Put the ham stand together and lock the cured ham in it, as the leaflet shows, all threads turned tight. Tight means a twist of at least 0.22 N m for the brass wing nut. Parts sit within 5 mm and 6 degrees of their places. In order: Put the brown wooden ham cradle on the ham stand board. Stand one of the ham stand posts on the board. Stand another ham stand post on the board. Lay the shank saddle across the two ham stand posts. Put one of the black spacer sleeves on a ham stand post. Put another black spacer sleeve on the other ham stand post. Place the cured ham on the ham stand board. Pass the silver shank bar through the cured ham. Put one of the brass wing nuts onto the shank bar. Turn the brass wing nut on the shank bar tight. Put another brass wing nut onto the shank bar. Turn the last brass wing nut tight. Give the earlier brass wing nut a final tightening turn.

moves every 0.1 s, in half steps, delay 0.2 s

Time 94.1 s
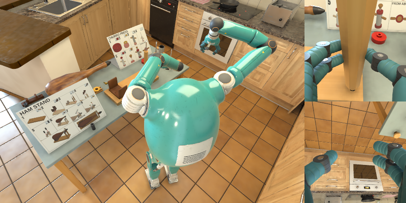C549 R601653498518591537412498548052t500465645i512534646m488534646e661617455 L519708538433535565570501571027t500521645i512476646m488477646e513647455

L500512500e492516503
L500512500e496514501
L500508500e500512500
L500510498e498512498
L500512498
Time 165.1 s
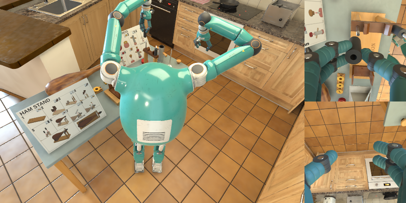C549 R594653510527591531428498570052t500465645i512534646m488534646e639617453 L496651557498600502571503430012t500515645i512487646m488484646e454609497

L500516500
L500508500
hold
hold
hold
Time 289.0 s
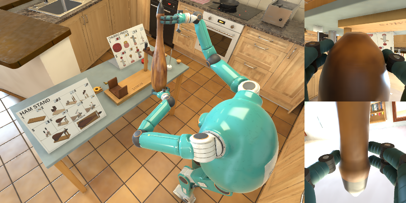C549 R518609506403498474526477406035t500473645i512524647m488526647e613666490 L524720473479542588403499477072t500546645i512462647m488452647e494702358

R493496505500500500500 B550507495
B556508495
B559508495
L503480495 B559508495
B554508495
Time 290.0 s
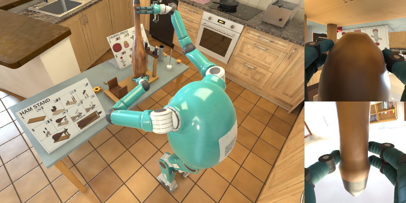C549 R479609542403498477522477405035t500473645i512524647m488526647e575666522 L485721509482542589402499480072t500546645i512462647m488452647e453702394

hold
hold
hold
L497486496
hold
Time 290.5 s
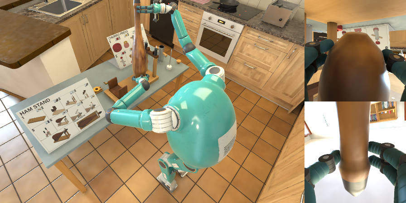C549 R481609541403498478522477405035t500473645i512524647m488526647e575666522 L486720508482542589402499481072t500546645i512462647m488452647e453702394

R507486491
hold
hold
R503498493 L503490493500500500500
R503502493 L503496491
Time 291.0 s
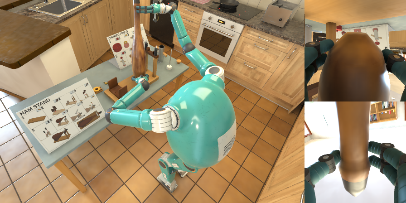C549 R481609541403498478522477405035t500473645i512524647m488526647e575666522 L486720508482542589402499481072t500546645i512462647m488452647e452702394

R505508493 L503502493
R505506493 L503502495
R505508495 L503504495
R505508493 L503504493
R505506493 L501500494
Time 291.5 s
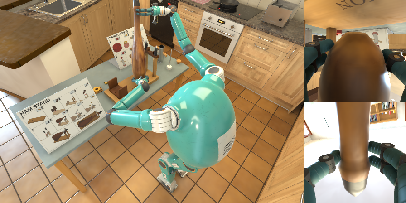C549 R480613541403498478522477405035t500473645i512524647m488526647e576669522 L486725508482542589402499481072t500546645i512462647m488452647e453703394

R505502493 L501496494
hold
L503484495
R503488495
hold
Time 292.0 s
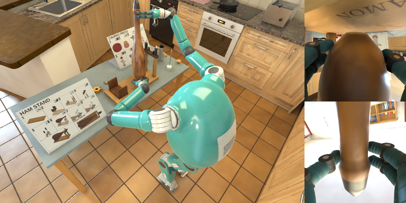C549 R480617541403498478522477405035t500473645i512524647m488526647e577673522 L486728508482542589402499481072t500546645i512462647m488452647e454706393

hold
R505492493 L501488496
R505498493 L501492496
R505502493 L501498494
R505504493 L501498494
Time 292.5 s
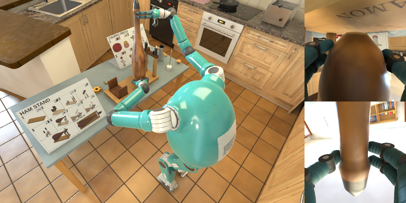C549 R480617541403498478522477405035t500473645i512524647m488526647e577673522 L486729508482542589402499481072t500546645i512462647m488452647e454706393

R505502493 L501496496
R505500493 L503494495
R503498495 L503492495
R503496495 L503490495
R505494493 L501488496
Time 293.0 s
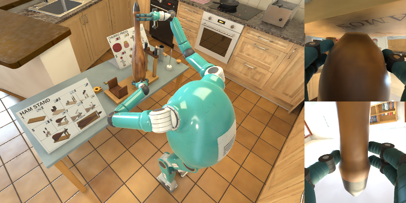C549 R480621541403498478522477405035t500473645i512524647m488526647e578677522 L486733508482543589402499481072t500546645i512462647m488452647e455708392

R505494493 L501488494
L501488494
R503494495 L501490494
hold
hold
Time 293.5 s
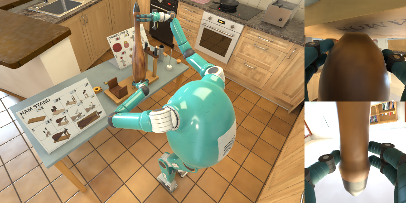C549 R481622541403498478522477405035t500473645i512524647m488526647e578677522 L486733508482542589402499481072t500546645i512462647m488452647e456709392

R503496493 L502504498t500486499i500510499m500511500
R503498493 Lt500501500i500500501m500500501
R501500496 L499506496t500502500i500498500m500498500
R500502500 L500508498t500503500i500497500m500497500
Lt500503500i500496500m500497500
R500502498 Lt500507500i500488500m500493500
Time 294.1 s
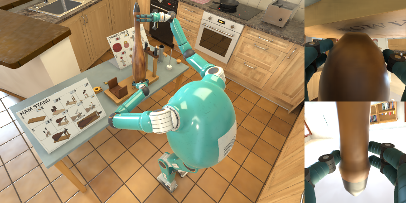C549 R481622541403497478522477405035t500473645i512524647m488526647e578678522 L486734508482541589402499481076t500549645i512460647m488450647e456710391

Lt500514500i500479500m500485500
Lt500521500i500474500m500479500
Lt500517501i500478499
Lt500512500i500486499
hold
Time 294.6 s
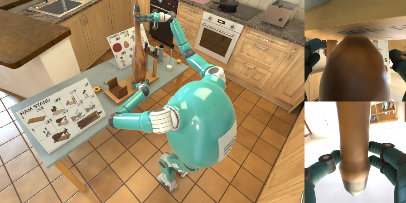C549 R481622541403497478522477405035t500473645i512524647m488526647e578678522 L486735508482542589402499481116t500567646i512436648m488431647e456710391

hold
hold
hold
hold
L500498498
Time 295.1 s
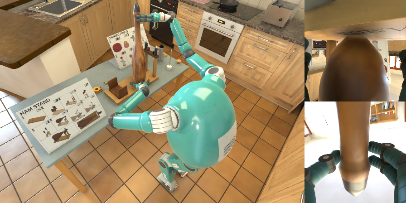C549 R481622541403497478522477405035t500473645i512524647m488526647e578678522 L486735508482542589402499481126t500575646i512426647m488426647e456710391

L501498496
hold
hold
hold
L501484496
R500498498 L502470488
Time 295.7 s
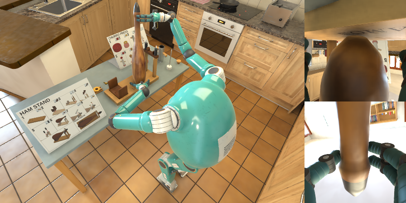C549 R481622541403497478522477405035t500473645i512524647m488526647e578678522 L486735507482542589402499481126t500575646i512426647m488426647e456710391

L504464477
R502496498 L507462467
L507448454
L508436448504502499500
L504424463514506498500e473472470
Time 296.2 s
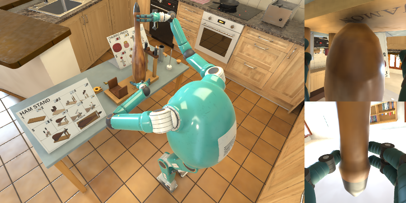C549 R481622541403497478522477405035t500473645i512524647m488526647e578678522 L488727501482542589402499481126t500575646i512426647m488426647e453708389

L498420486524508496500e477476471
R502496498500502500500 L493420507530512495500
R506496497502506500500 L489424520532514495500
R510496496502510500500 L487430520532518497500
R513496494502514500500 L489432518532520497500
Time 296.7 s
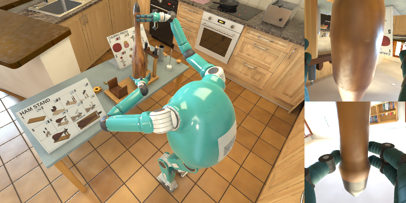C549 R481622541402498480520478405035t500473645i512524647m488526647e579678522 L487704497491522597401505490126t500575646i512426647m488426647e447701380

R517496489502520500500 L486436514528522500500
R520496485502524500500 L486438514527526502500
R522496482502526500500 L486442512523528504500
R520500483502530500500 L485448510517530505500
R519500481504532499500 L485456506511532508500
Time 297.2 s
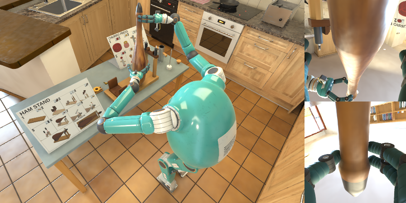C549 R486621538400498499502480402035t500473645i512524646m488526647e587682524 L484686501514497599401504514126t500575646i512426647m488426647e445698375

R519500477504534497500 L485462504508534511500
R516500475502534498500 L482468503502534512500
R514502475502534498500 L480474501496532515500
R510502476504534497500 L478484499488530516500
R508502476504536497500 L475490498484528517500
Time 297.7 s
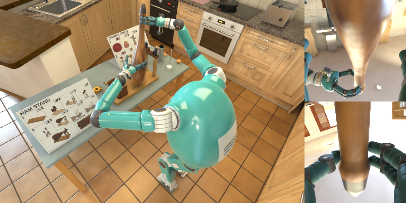C549 R491621533405498530471483406035t500473645i512524646m488526646e591682524 L480677502544497590410493543126t500575646i512426647m488426647e439678375

R505502479501534496500 L473498494480522517500
R503502479501532496500 L470506492475520518500
R501502480502528498500 L470510492472516517500
R501502482502526498500 L468514491470512517500
R500502486499522496500 L468522489468510517500
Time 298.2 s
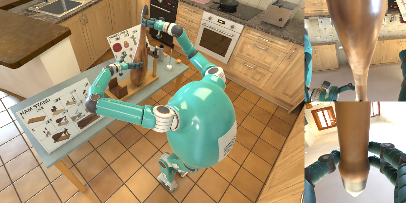C549 R494620528416498555446485417035t500473645i512524646m488526646e585678524 L474677500559519578422490562126t500575646i512426647m488426647e439658379

R498502488499518496500 L470524489468506515500
R499502492500514498500 L474522492472504513500
R499502496500508498500 L481518493479502509500
R498502498500504498500 L489510496489500506500
hold
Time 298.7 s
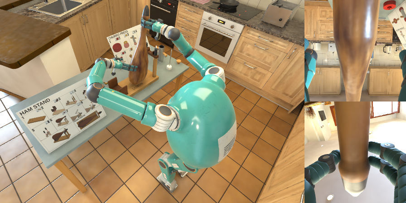C549 R494620525426498568433486427035t500473645i512524646m488526646e577673522 L466684497560547565427498568126t500575646i512426647m488426647e442645385

hold
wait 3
L500502502
L500504502
L500504500
hold
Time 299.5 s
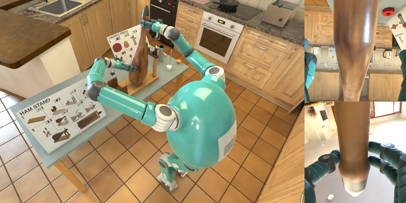C549 R494620525427499568432486428035t500473645i512524646m488526646e576673522 L465685497559550563427499568126t500575646i512426647m488426647e443644386

L500500500
hold
L507504507
L521512517500498500500
L535524531502498500500
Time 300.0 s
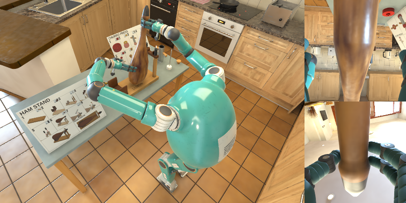C549 R494620525427499568432486428035t500473645i512524646m488526646e576673522 L465685497559550564427499568126t500575646i512426647m488426647e443644386

L543532542502498502500
L543532544
L534528537
L522520525
hold
